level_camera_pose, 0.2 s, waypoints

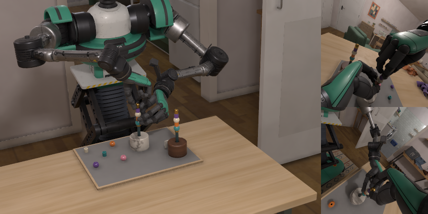R -108 715 1614, 0 100 0, 77 0 63, 7, tips 15 34 124, 24 56 126, 6 57 126, -10 40 66, -22 39 59. L -102 770 1615, -76 42 -50, -55 -1 83, 9, tips 15 -33 124, 23 -56 125, 7 -58 125, -10 -43 56, -22 -42 51. Base. Camera 884, -2 41 91, 100 4 0
R473679653500600500577500563007t500500500i500500500m500500500r500500500l500500500 L475692654424542450445499583009t500500500i500500500m500500500r500500500l500500500 B500500500

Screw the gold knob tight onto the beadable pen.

R473679654500600500598500518000t502513496i498493498m500494497r500500497l501500497 L474693654424542450445499583000t500491497i499505498m499505498r499500500l501501500
